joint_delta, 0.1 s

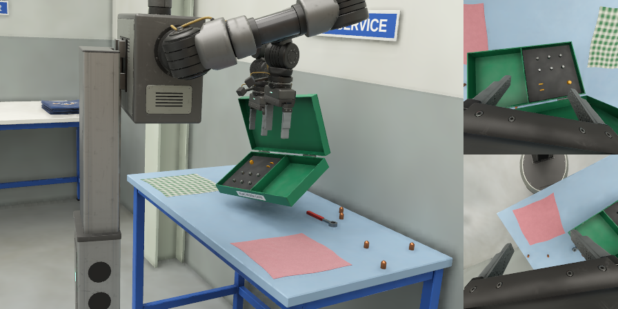R joints 111 18 -99 136 -74 13 -152, 368 -124 374, 0 0 -100, 0 100 0, 110. L joints 96 39 -99 117 -83 4 167, 462 256 301, -3 -1 -100, 0 100 -1, 110. Torso joints 920. Base. Camera -245 -1537 659, 32 92 -23, 95 -31 5

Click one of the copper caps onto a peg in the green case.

R498500498504502495503500 L506499502519495487520500 T506 B500500500
